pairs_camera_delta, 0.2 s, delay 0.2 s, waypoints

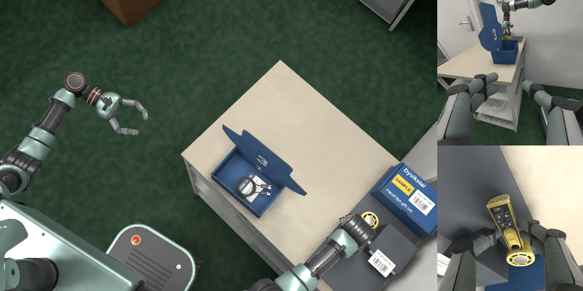R 430 285 1339, 23 23 94, -32 -90 30, 23, tips 0 -20 144, 12 17 145, -12 23 147. L -260 -71 1352, 83 52 17, -51 85 -11, 40, tips 0 29 145, 12 -28 147, -12 -28 146. Base. Camera 2234, 0 -28 -96

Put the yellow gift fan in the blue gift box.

R: position x=-53 y=+0 z=-54 rotation rx=-2.2 ry=-4.4 rz=-14.1 grip=-15 thumb thumb_x=+0 thumb_y=+17 thumb_z=-7 index index_x=+0 index_y=-12 index_z=-4 middle middle_x=+0 middle_y=-18 middle_z=-6 | L: position x=+0 y=+0 z=+0 rotation rx=+0.0 ry=+0.1 rz=+0.0 grip=+1 thumb thumb_x=+0 thumb_y=+0 thumb_z=+0 index index_x=+0 index_y=+0 index_z=+0 middle middle_x=+0 middle_y=+0 middle_z=+0 | base forward=+0 left=+0 turn_left=+0.0
